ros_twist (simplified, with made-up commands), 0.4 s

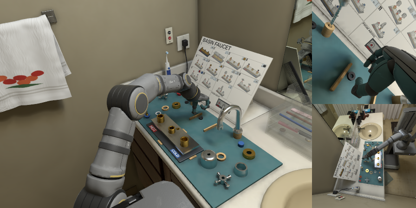R 344 -518 47, 0 0 -100, 1 -100 0, 18, tips 14 17 91, 14 59 92, 5 37 62. Base. Camera -302 -14 630, 77 -35 -54, -47 -87 -11

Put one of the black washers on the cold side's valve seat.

twist: {linear: {x: 0.000, y: 0.002, z: -0.019}, angular: {x: 0.00, y: 0.00, z: -0.01}}
gripper: {position: 0.016}
thumb: {thumb_x: -0.001, thumb_y: 0.003, thumb_z: 0.000}
index: {index_x: 0.000, index_y: 0.000, index_z: 0.000}
middle: {middle_x: 0.000, middle_y: 0.000, middle_z: 0.000}
cmd_vel: {linear: {x: 0.000, y: 0.000}, angular: {z: 0.000}}
